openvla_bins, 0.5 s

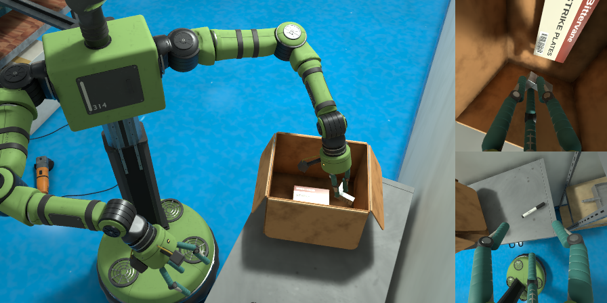R -83 281 1043, 63 63 46, -16 67 -72, 80. L 327 111 1338, 22 79 57, -47 -42 77, 21. Camera 1236, -1 -63 -77

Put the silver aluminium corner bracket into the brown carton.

128 128 128 128 128 128 199 142 149 185 140 132 130 33
